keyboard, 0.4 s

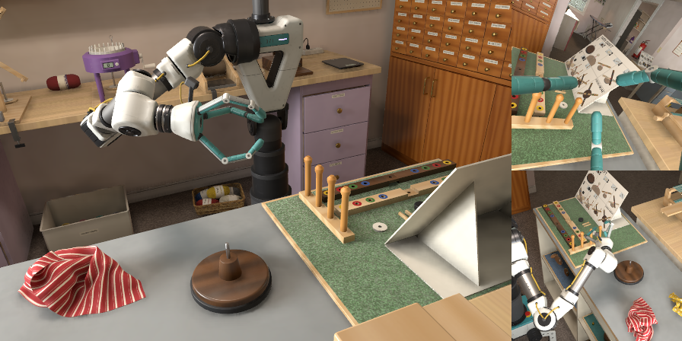R 10 301 788, 99 11 -7, -7 2 -100, 54, tips 0 -33 176, 29 17 182, -29 17 181. Base. Camera 588, -3 46 89, 100 6 0

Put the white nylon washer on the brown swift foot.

> d101 r12 w35 k4 q9 j9 x9 thumb 0 4 0 index -7 -3 -2 middle 6 -3 -2
